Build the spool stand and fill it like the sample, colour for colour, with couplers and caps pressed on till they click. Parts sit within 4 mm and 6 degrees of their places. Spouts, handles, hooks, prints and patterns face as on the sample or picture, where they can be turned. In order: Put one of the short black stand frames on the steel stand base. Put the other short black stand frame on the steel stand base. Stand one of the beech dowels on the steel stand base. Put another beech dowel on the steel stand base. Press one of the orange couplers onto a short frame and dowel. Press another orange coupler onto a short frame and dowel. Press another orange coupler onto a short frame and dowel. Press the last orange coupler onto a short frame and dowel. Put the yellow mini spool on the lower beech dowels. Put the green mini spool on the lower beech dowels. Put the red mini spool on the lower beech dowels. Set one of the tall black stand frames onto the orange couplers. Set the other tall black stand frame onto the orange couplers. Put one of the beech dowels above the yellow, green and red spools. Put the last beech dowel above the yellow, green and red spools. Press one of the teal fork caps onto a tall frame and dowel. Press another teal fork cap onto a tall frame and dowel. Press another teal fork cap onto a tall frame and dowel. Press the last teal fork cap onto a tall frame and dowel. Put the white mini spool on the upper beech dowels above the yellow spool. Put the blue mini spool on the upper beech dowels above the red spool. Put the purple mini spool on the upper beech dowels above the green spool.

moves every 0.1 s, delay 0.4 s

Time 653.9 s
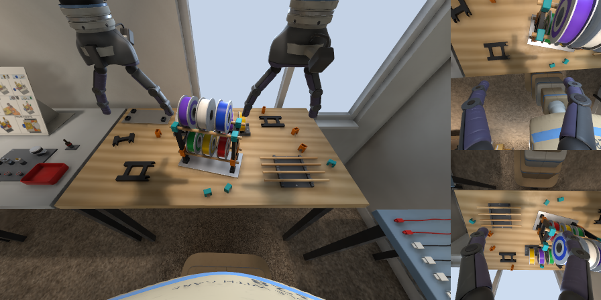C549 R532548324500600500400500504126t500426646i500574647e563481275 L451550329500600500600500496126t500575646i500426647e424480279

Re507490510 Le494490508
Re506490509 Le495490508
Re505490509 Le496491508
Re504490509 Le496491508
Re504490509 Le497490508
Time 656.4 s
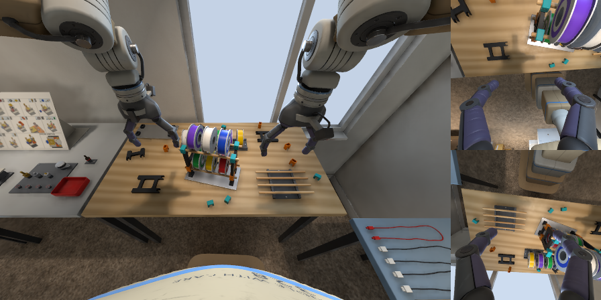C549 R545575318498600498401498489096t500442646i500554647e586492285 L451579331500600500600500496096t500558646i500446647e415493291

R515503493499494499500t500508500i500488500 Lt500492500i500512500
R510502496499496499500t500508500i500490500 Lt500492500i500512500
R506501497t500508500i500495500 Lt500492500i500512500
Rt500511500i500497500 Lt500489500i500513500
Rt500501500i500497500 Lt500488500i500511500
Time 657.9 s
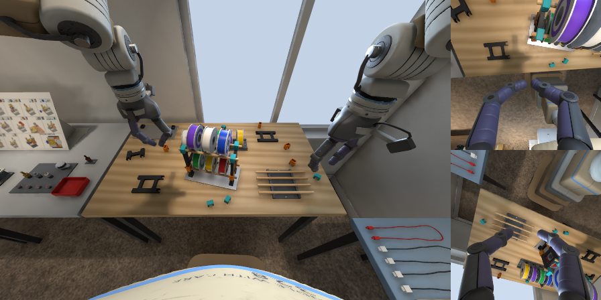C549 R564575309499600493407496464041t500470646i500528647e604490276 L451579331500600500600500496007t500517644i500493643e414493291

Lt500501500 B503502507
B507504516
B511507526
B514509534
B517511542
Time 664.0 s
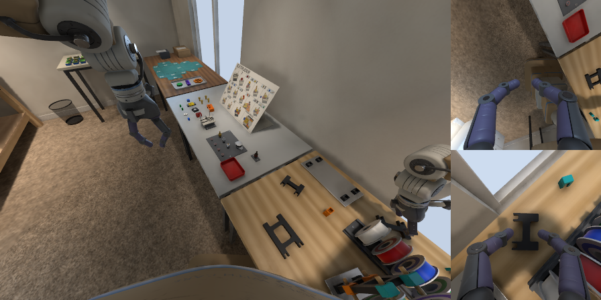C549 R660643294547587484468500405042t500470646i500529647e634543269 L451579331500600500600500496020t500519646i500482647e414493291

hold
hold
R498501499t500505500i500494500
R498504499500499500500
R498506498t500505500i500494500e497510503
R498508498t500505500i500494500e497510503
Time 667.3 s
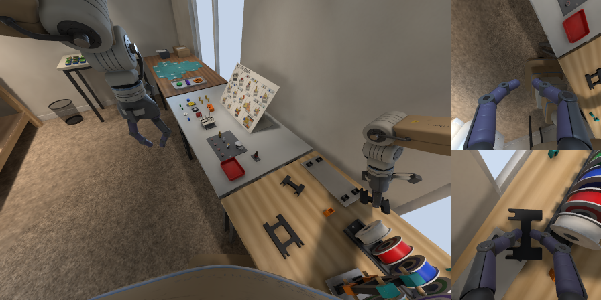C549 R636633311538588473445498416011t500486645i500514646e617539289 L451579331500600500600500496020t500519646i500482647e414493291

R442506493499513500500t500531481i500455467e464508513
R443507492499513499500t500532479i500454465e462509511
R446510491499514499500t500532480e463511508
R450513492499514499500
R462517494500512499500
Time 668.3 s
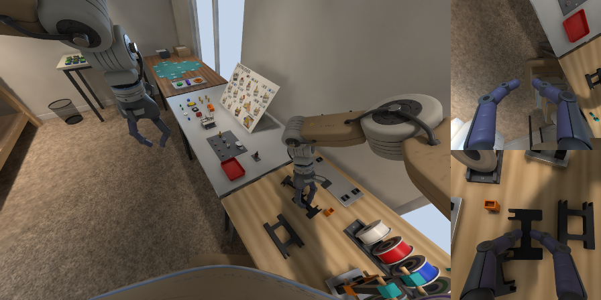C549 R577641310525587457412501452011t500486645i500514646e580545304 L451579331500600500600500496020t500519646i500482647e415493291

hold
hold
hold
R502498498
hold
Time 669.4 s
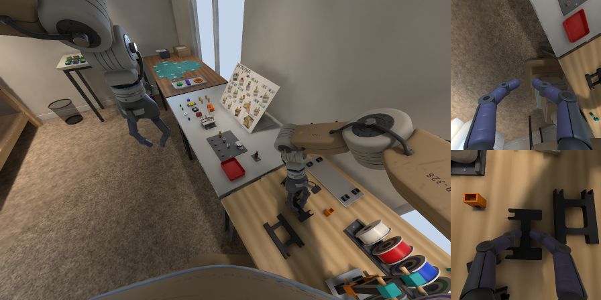C549 R574647310523587455410500455012t500485645i500514646e576550303 L451579331500600500600500496020t500519646i500482647e414493291

R500506498
R500503498
R500501499
hold
Rt500517493i500474487
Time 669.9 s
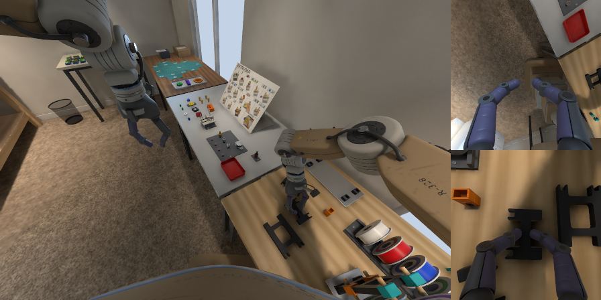C549 R574652309521587455410499456012t500485645i500514646e575554303 L451579331500600500600500496020t500519646i500482647e414493291

hold
Rt500512495i500482492
Rt500504499i500494498
Rt500499500i500501500
Rt500497500i500503500
Rt500495500i500504500
R500498499t500481500i500518500
R500496500t500466500i500534499
R499492501t500454497i500540498
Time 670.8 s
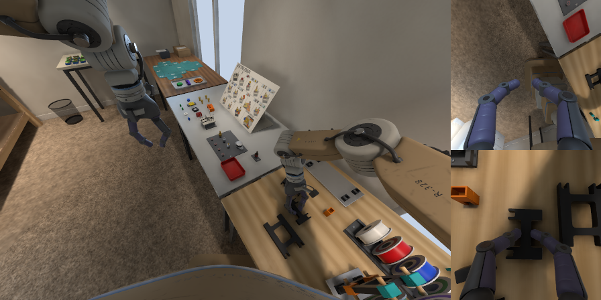C549 R574653309521587455410499456015t500484645i500516647e574555303 L451579331500600500600500496020t500519646i500482647e415493291

R498489502500501500500t500470499i500532499
R498489502500502500500t500487500i500517500
R499491501500503501500
R500494500500507501500t500502501
R501496499501511502500
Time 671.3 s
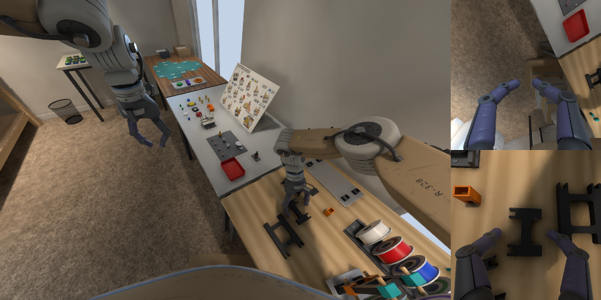C549 R574650310521587455410499457102t500437644i500556646e574554303 L451579331500600500600500496020t500519646i500482647e414493291

R502497498501515503500
R503497498500517503500
R503496498500521504500
R503496497499523504500
R504496496498524504500
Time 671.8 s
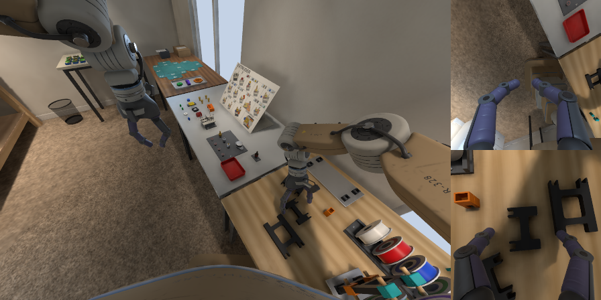C549 R573648311513588453405497469109t500437646i500563647e576553303 L451579331500600500600500496020t500519646i500482647e415493291

R503496497497523505500e520500495
R503496497496524505500
R504496496495524504500
R504497496494523504500
R503497496493522505500e509509495
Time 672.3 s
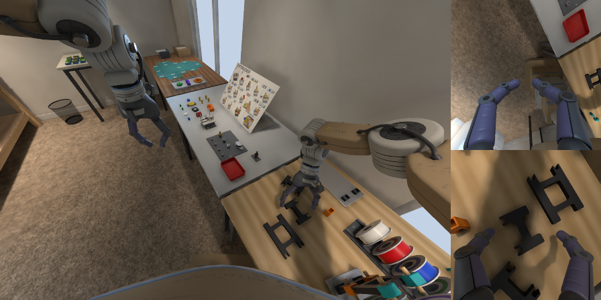C549 R574647311483586452402489514109t500437646i500563647e591553300 L451579331500600500600500496020t500519646i500482647e414493291

R502498497491522505500e505508495
R502498496490522505500
R503498496490522505500
R502498496490520505500
R501499496489518505500
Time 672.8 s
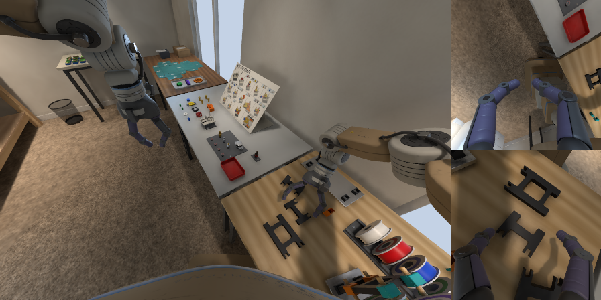C549 R575646311458579454416486553109t500437646i500563647e599556297 L451579331500600500600500496020t500519646i500482647e414493291

R501500497490515505500
R500500497492512504500
R500499497493510503500
R500500497495507502500
R499501497497504502500
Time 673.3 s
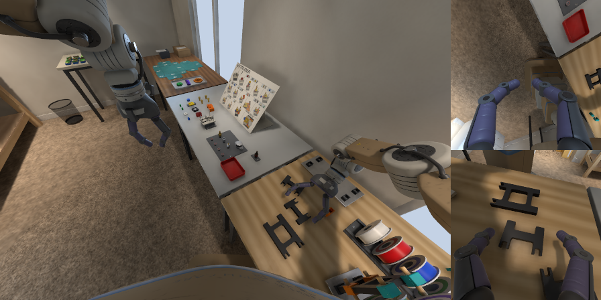C549 R576645310433563461445495584109t500437646i500563647e600564294 L451578331500600500600500496020t500519646i500482647e414493291

R499502498499502501500
R499501499500501500500
R499500498
hold
hold
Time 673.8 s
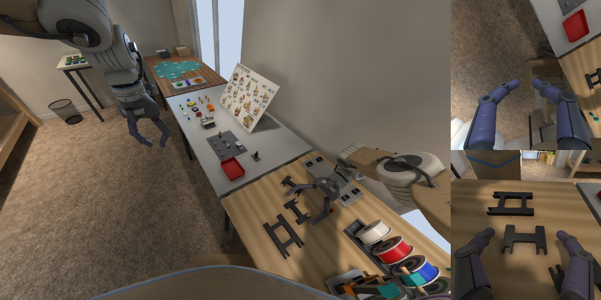C549 R576646310427557463455500590109t500437646i500563647e600569292 L451578331500600500600500496020t500519646i500482647e414493291

hold
hold
R498498498
R497498498
hold
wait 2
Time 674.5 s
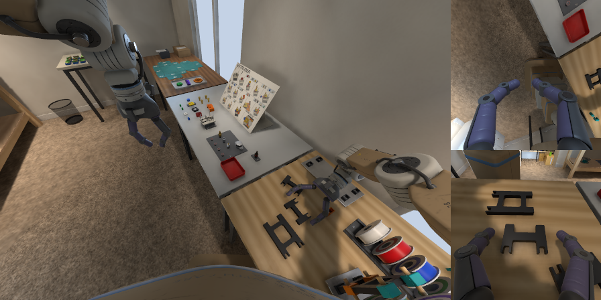C549 R576647310427557464456500590109t500437646i500563647e600569292 L451578331500600500600500496020t500519646i500482647e414493291

R499501498t500505500i500495500
R499504498
R499507498i500495500
R499508498501499500500t500502500i500495500
R499508498t500502500i500495500
R499506498t500502500i500495500
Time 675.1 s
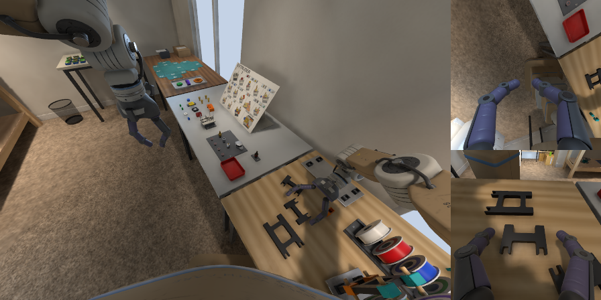C549 R576648310427557464456500590107t500438646i500562647e599570292 L451578331500600500600500496020t500519646i500482647e414493291

R499503498t500503500i500495500
Rt500503500i500495500
R499499498t500504500i500495500
Rt500504500i500494500
Rt500499500i500499500
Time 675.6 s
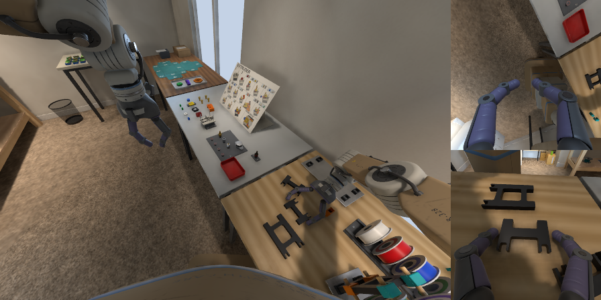C549 R576653310427557463455500589094t500444646i500554646e597574290 L451578331500600500600500496020t500519646i500482647e414493291

Rt500514500i500477498
Rt500530498i500456491
Rt500543492i500443480
Ri500444481
Rt500545490i500442478
R499497498t500544490
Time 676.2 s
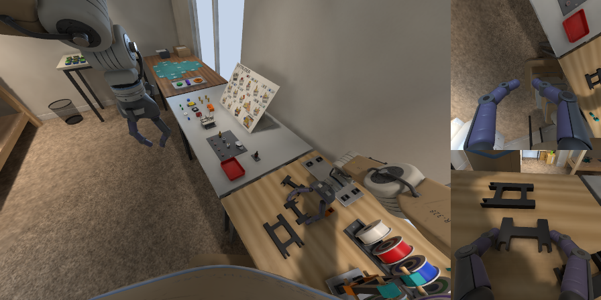C549 R576653310427557463455500589084t500447646i500547646e597575290 L451578331500600500600500496020t500519646i500482647e414493291

R499492499
R499486500501500500500
R502478503508498500500e520472505
R507473507517496500500
R513473516527491500500
R518476524534488499500
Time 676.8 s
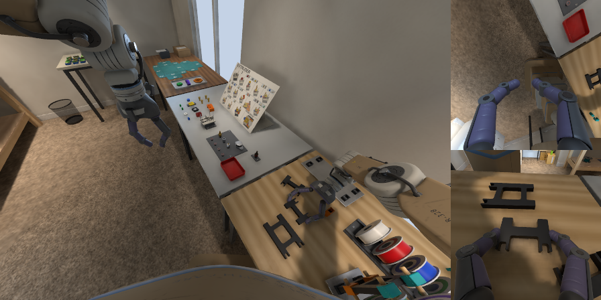C549 R576652310427558463455500589081t500449646i500546646e597574290 L451578331500600500600500496020t500519646i500482647e414493291

R522479531536486497500
R525482535535486494500
R526485538534485492500
R527487540534484490500
R527488539532484489500
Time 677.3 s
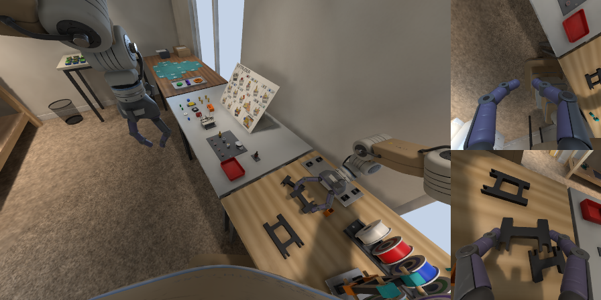C549 R582641318431569480445467576081t500449646i500546646e615558287 L451579331500600500600500496020t500519646i500482647e414493291

R527489539531484487500
R527491539531483484500
R526493538530482481500
R525496535528482478500
R523500532527482477500
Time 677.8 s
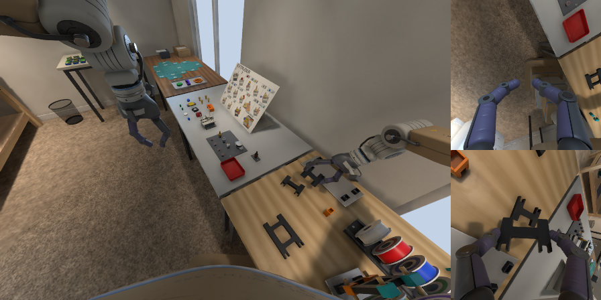C549 R597634341444582511421443525081t500449646i500546646e623549283 L451579331500600500600500496020t500519646i500482647e414493291

R516507524523485479500
R511512516518488482500
R505513507510493489500
R501512501504498495500
R499507499
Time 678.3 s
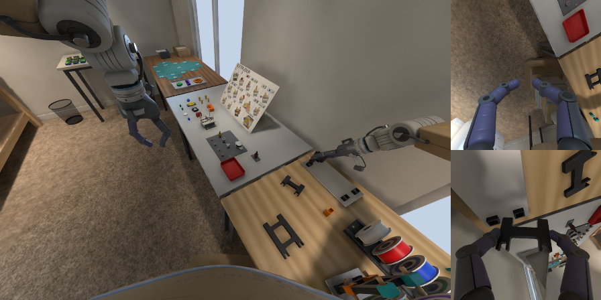C549 R613633364468584543408482466081t500449646i500546646e624548281 L451579331500600500600500496020t500519646i500482647e414493291

hold
hold
hold
R498501498
R498503498501500500500
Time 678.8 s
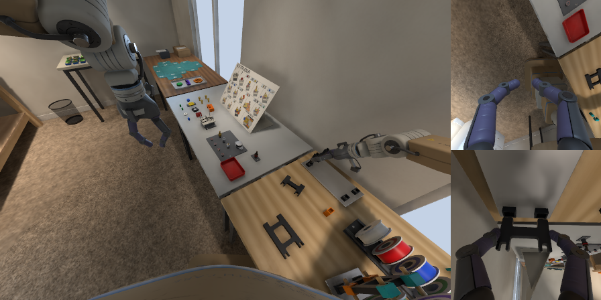C549 R616638367475582552410500457081t500449646i500546646e623552281 L451579331500600500600500496020t500519646i500482647e414493291

R499502499
hold
hold
hold
R500497498
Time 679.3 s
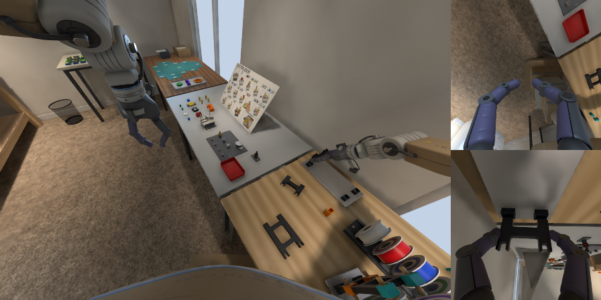C549 R616640367475582552410500457081t500449646i500546646e623553281 L451579331500600500600500496020t500519646i500482647e414493291

hold
hold
R499497499
hold
R499498499
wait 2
R498499498
R498501498
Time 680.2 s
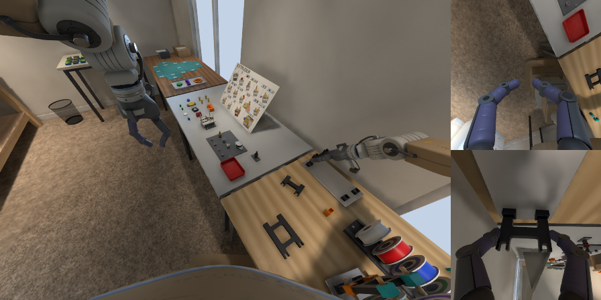C549 R616640367475581552410500457081t500449646i500546646e623553281 L451579331500600500600500496020t500519646i500482647e414493291

R499502499
R499503499
R499503498
R499503498501500499500
R499503499
R499503499
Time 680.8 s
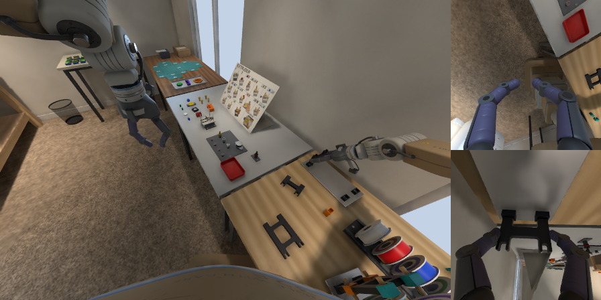C549 R616641368475581552410500457081t500449646i500546646e622554282 L451579331500600500600500496020t500519646i500482647e414493291

R499503499
R499502499
R499500498
hold
hold
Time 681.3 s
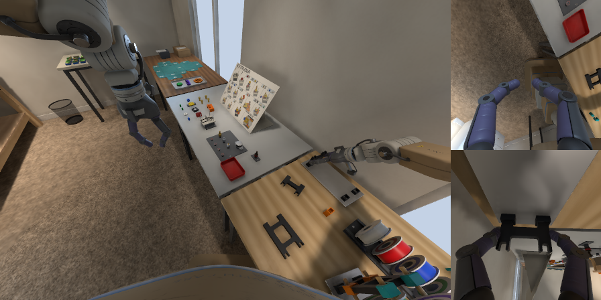C549 R616644368476581553410501457081t500449646i500546646e621557282 L451579331500600500600500496020t500519646i500482647e414493291

hold
Rt500523498i500467494
R499498499t500499500i500500501
Rt500498500i500502500
Rt500496500i500503500
Rt500491500i500509500
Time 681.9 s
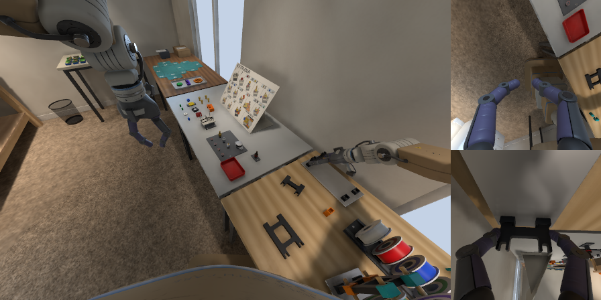C549 R616645367476581553410501457081t500449646i500546646e621557282 L451579331500600500600500496020t500519646i500482647e414493291

Rt500487500i500516500
Rt500492500i500512500
Rt500498500i500505500
hold
hold
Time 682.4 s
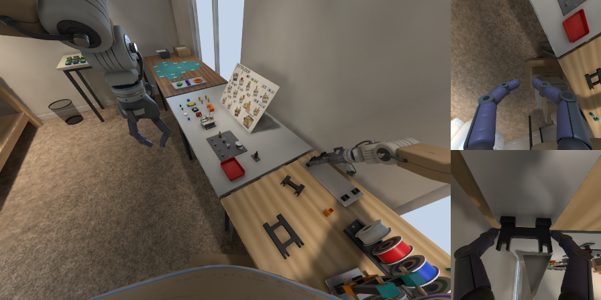C549 R616645367476581553410501457097t500441646i500554647e621557282 L451579331500600500600500496020t500519646i500482647e414493291

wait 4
R499496497
R501492494
R501486490499503500500
R499480485498506500500
R491480480496514500500
R479485475494524500500
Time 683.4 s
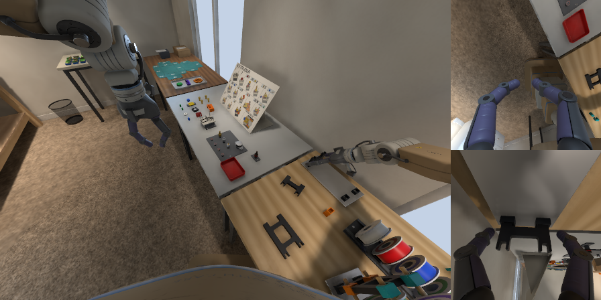C549 R616644367476581553410501457110t500437646i500563647e621557282 L451579331500600500600500496020t500519646i500482647e414493291

R467490473494529499500e503490498
R458494471495531499500e493496510
R453498471497532499500e481502523
R452503472499532499500e469508534
R453506474501532498500e453514543
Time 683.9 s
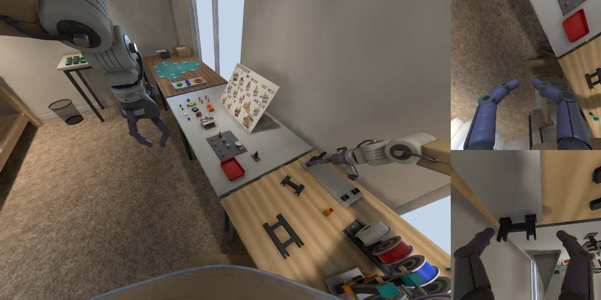C549 R611636357491585552401499484110t500437646i500563647e630549274 L451579331500600500600500496020t500519646i500482647e414493291

R455510475502532498500e435517546
R462513480503529497500e429513541
R472516485504526497500e431510531
R483516490504519497500e448509518
R492513495502509498500e471508507
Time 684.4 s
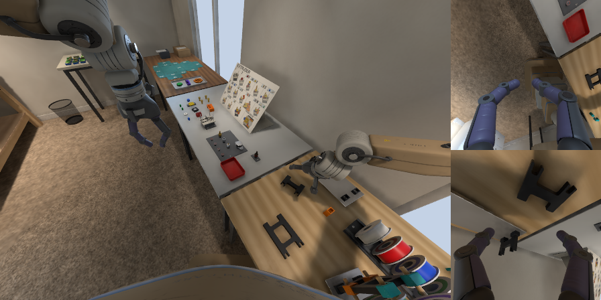C549 R586639341525585546412501548110t500437646i500563647e612552291 L451579331500600500600500496020t500519646i500482647e414493291

R497509497500503500500e486502503
Re496500501
hold
hold
hold
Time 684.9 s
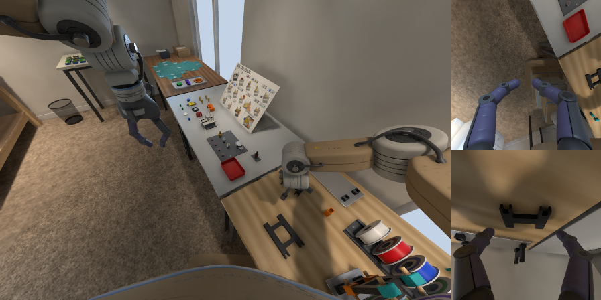C549 R578646337541582541429500570110t500437646i500563647e591556300 L451579331500600500600500496020t500519646i500482647e415493291

hold
R501499499
hold
R501499499
hold
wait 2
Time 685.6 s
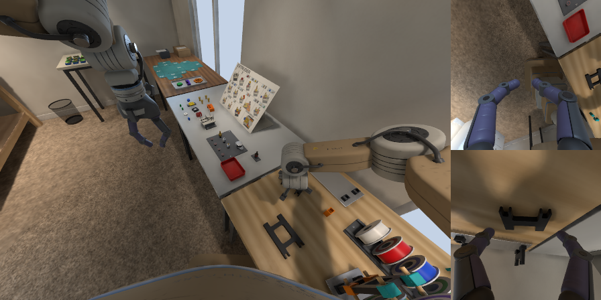C549 R578646337540582540429500570110t500437646i500563647e590556300 L451579331500600500600500496020t500519646i500482647e414493291

R500502499t500508500i500496500
R499505499e494501501
R500508498i500496500e492502501
R500510499501501500500t500501500i500496500e493503501
R500509499i500495500
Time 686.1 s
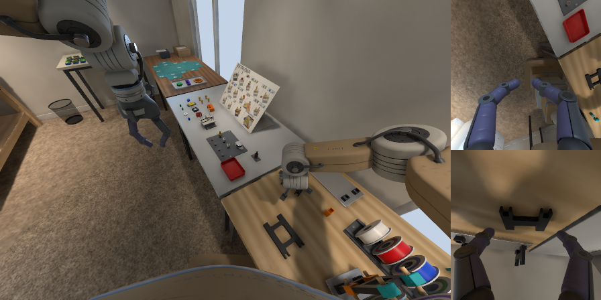C549 R578647337540582540429500570109t500437646i500563647e590556300 L451579331500600500600500496020t500519646i500482647e414493291

R500506499500500500500t500501500i500495500
R500503498t500502500i500495500
R500501498t500503500i500495500
Rt500503500i500495500
Rt500503500i500495500
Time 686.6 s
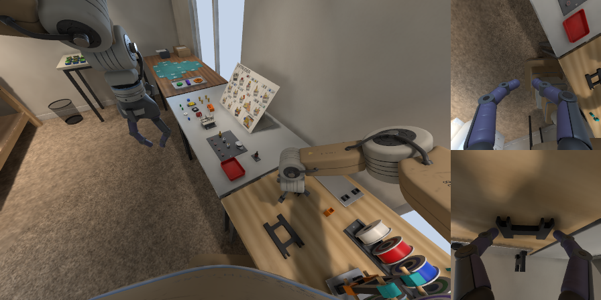C549 R578652337541582540430500571095t500444646i500556647e588558300 L451579331500600500600500496020t500519646i500482647e414493291

Rt500503500i500495500
Rt500503500i500494500
Rt500498500
Rt500506501i500488501
Rt500523499i500466496
Rt500538494i500447486
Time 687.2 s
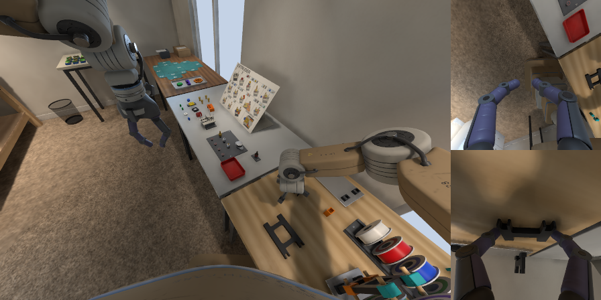C549 R578653337540582541429500571086t500449646i500551646e588558300 L451579331500600500600500496020t500519646i500482647e415493291

Rt500542491i500442481
Rt500543489i500441479
R501499499
R501494499
R501488500501501501500t500541490
R501480501504504506500
R503476503508509513500
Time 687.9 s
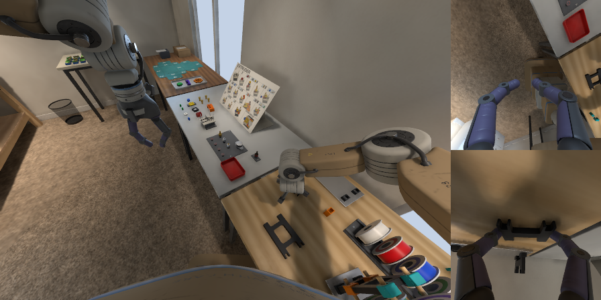C549 R578653337540582541429500571081t500452646i500549646e588558300 L451579331500600500600500496020t500519646i500482647e415493291

R507474507513516523500
R510475512515520530500
R513475516514522533500e560486468
R514476518512522534500e555490463
R513478518509518531500e543495464
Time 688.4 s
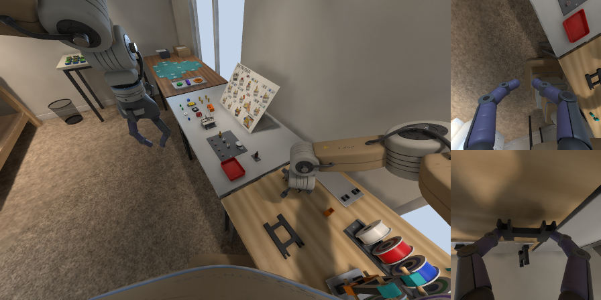C549 R579644338532584544438483577081t500452646i500549646e595553299 L451579331500600500600500496020t500519646i500482647e415493291

R512482515507515526500e532500469
R509488511505510519500e519501479
R506494506502506512500
R502496502501503506500
R500498500
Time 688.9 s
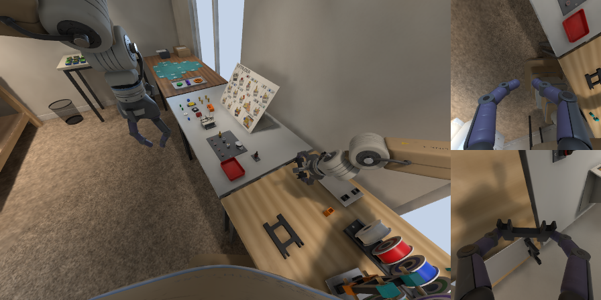C549 R585633348503583556493444583081t500452646i500549646e623548283 L451579331500600500600500496020t500519646i500482647e414493291

hold
hold
hold
hold
hold
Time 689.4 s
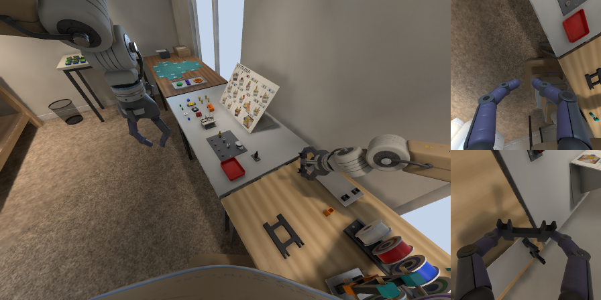C549 R587631351495581559509442581081t500452646i500549646e629548276 L451578331500600500600500496020t500519646i500482647e414493291

R498499499
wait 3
B499499495
B496496482
B491493465
B487490451
B486488444
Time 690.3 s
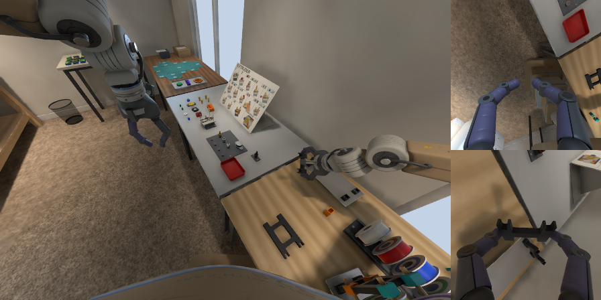C549 R587631351495581559509442581081t500452646i500549646e629548276 L451578331500600500600500496020t500519646i500482647e414493291

B486488444
B488490452
B492493468
B496497486
hold
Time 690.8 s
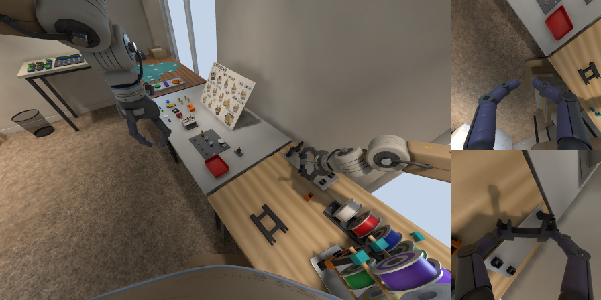C549 R587631350495581559509442581081t500452646i500549646e629548276 L451578331500600500600500496020t500519646i500482647e414493291

hold
hold
hold
hold
hold
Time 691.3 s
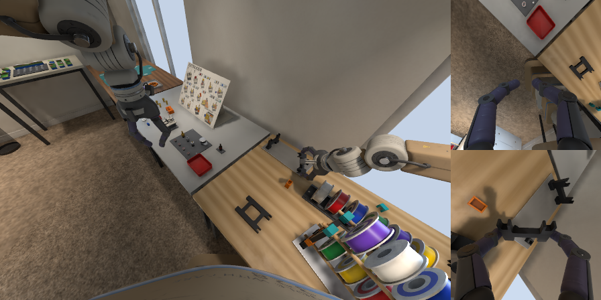C549 R587631351495581559509442581081t500452646i500549646e629548277 L451579331500600500600500496020t500519646i500482647e414493291

hold
R502499501500502503500
R506499504501504507500
R511499506502507515500
R515500508501510523500
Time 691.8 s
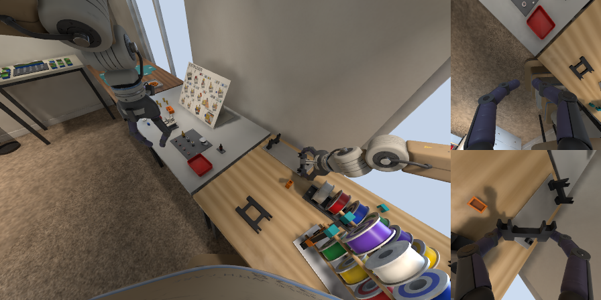C549 R587631351495581559509442581081t500452646i500549646e629548276 L451578331500600500600500496020t500519646i500482647e414493291

R520501511500514530500
R522503513499516536500
R521505513497515538500
R519507511495514537500
R513508507494511531500
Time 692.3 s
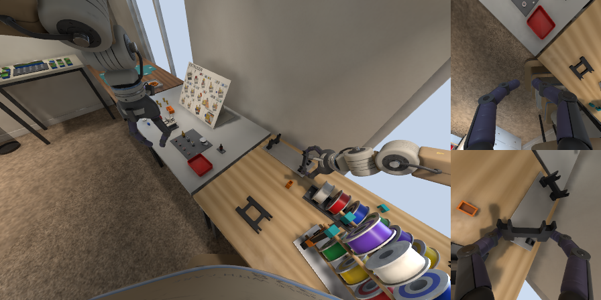C549 R592631354484578561531446578081t500452646i500549646e633550270 L451578331500600500600500496020t500519646i500482647e414493291

R506508503495507523500
R502508501497504514500
R500508499499502506500
hold
R499500499
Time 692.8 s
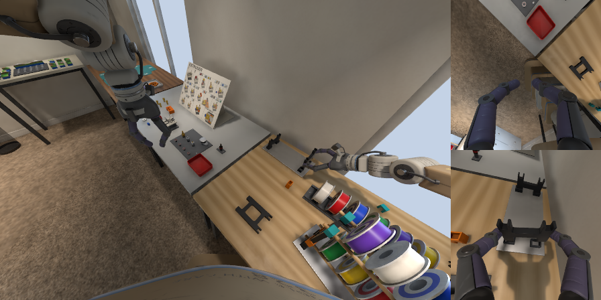C549 R601635361454562564574488566081t500452646i500549646e632559267 L451578331500600500600500496020t500519646i500482647e414493291

hold
hold
R499500499
R499502499500499499500
R498501499
